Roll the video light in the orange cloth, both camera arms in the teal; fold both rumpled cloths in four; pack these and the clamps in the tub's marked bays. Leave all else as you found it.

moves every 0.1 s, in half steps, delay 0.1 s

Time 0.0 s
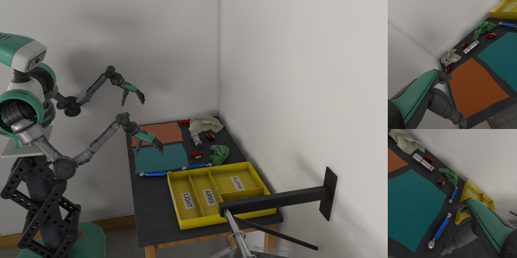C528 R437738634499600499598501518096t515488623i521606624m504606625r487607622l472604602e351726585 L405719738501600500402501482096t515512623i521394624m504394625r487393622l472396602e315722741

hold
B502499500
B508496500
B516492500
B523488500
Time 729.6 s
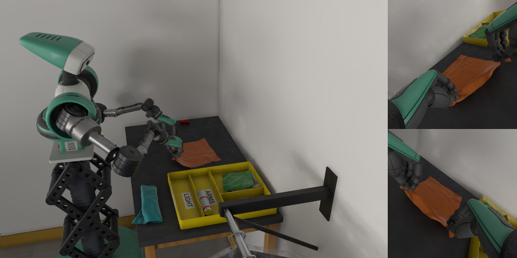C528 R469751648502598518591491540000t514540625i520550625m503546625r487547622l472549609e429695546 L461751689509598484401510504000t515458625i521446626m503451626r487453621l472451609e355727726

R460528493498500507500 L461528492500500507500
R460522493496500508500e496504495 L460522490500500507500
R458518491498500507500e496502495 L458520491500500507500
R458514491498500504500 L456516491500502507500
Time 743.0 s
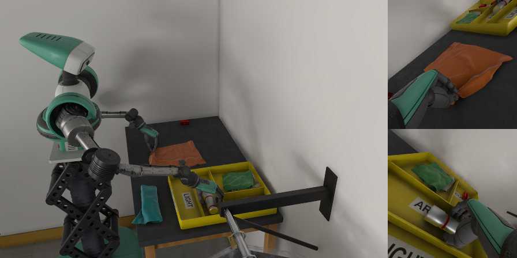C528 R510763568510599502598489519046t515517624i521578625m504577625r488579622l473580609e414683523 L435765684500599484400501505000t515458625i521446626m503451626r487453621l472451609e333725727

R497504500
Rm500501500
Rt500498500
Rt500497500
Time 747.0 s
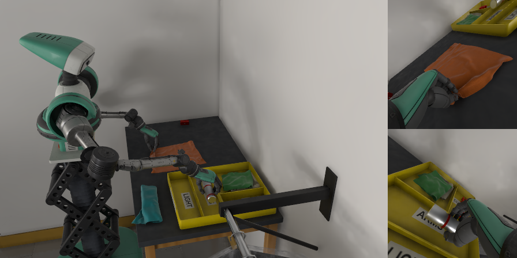C528 R509751574509600502598491519038t515521624i521573626m504574625r487574622l472570609e414680522 L435765684502599484400503505000t515458625i521445626m503451626r487453621l472451609e332724727

R482490566499498506500 L500500500501500494500
R482490569 L499500498499500496500
R480490570500498503500 L497498500499500496500
R478492571499498506500 L497498500501500494500
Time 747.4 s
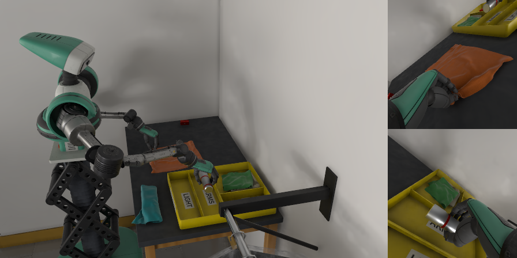C528 R506749586506600501598494521038t515521624i521573626m504574625r487574622l472570609e418681525 L435765684505599484400506505000t515458625i521445626m503451626r487453621l472451609e330724726

R478492574499496506500 L498500501501500494500
R478494574e527508530 L500500500499500496500
R477496572500498503500e527508532 L498500501499500496500
R476496571498498504500e525510534 L497498500499500496500
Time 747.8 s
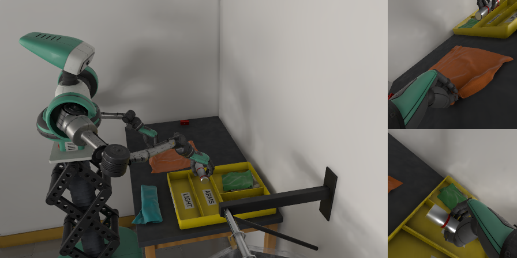C528 R501748602503600501597497523038t515521624i521573626m504574625r487574622l472570609e423684531 L435765684509598484401510505000t515458625i521445626m503451626r487453621l472451609e328723726

R476496568499496506500e525510536 L497498500501500494500
R475498566e524510535 L498500501501500494500
R471498564498498504500e522510536 L500500500500500493500
R468500567498496504500e523512540
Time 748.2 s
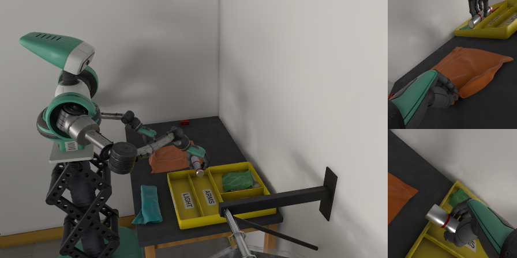C528 R497747616500600500597500524038t515521624i521573626m504574625r487574622l472570609e428686538 L435764684512598484401513505000t515458625i521445626m503451626r487453621l472451609e326723726

R468498567499496506500e520508537 L497498500499500496500
R466502565 L497500500501500494500
R465500564500498503500 L498500501500500493500
R464502562498496504500t498520495r501498500 L500500500500500493500
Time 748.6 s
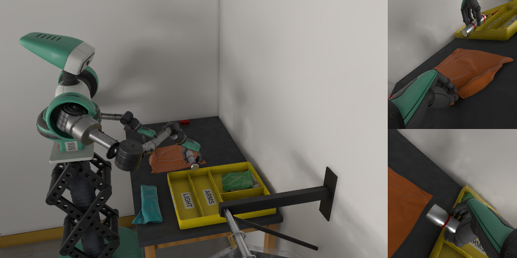C528 R491748628497600499596503526038t515521624i521573626m504574625r487574622l472570609e432688546 L435764684515597483401516505000t515458625i521445626m503451626r487453621l472451609e324722725

R464502562499496506500 L498500501
R464504562499496506500 L497500500499500496500
R464504562499496506500e514508549 L497500500501500494500
R464504562e514504549 L499498498501500494500
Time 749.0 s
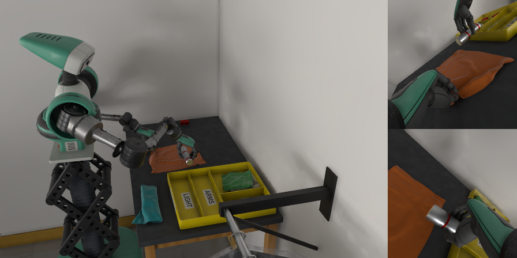C528 R483749643494600498596507529038t514521624i521573626m504574625r488574622l472571609e435691555 L435765684520597483402521505000t515458625i521445626m503451626r487453621l472451609e323722725

R464504565500498503500 L499498498499500496500
R464506565498498504500 L500500500499500496500
R462510566498498504500 L498500501499500496500
R461516564498498504500t501520496m501493498r500496499
